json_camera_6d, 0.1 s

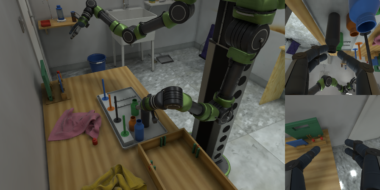R -480 -410 1398, -68 69 26, -27 -56 78, 56, tips 0 -37 145, 12 36 147, -12 36 147. L 20 59 993, -13 17 98, -98 12 -15, 21, tips 0 20 145, 12 -18 146, -12 -19 147. Base. Camera 786, 0 -81 -58
{"right": {"position": [-0.480, -0.410, 1.398], "rotation": [-0.686, -0.460, -0.563, -0.270, -0.558, 0.785], "gripper": 0.056, "thumb": [0.000, -0.037, 0.145], "index": [0.012, 0.036, 0.147], "middle": [-0.012, 0.036, 0.147]}, "left": {"position": [0.020, 0.059, 0.993], "rotation": [0.143, 0.978, -0.154, -0.981, 0.119, -0.154], "gripper": 0.021, "thumb": [0.000, 0.020, 0.145], "index": [0.012, -0.018, 0.146], "middle": [-0.012, -0.019, 0.147]}, "base": [0.000, 0.000, 0.000]}

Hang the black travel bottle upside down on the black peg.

{"right": {"position": [-0.481, -0.410, 1.397], "rotation": [-0.687, -0.459, -0.564, -0.270, -0.559, 0.784], "gripper": 0.057, "thumb": [0.000, -0.037, 0.146], "index": [0.012, 0.037, 0.147], "middle": [-0.012, 0.037, 0.147]}, "left": {"position": [0.019, 0.060, 0.997], "rotation": [0.145, 0.977, -0.155, -0.981, 0.121, -0.154], "gripper": 0.021, "thumb": [0.000, 0.019, 0.145], "index": [0.012, -0.019, 0.146], "middle": [-0.012, -0.019, 0.146]}, "base": [0.000, 0.000, 0.000]}
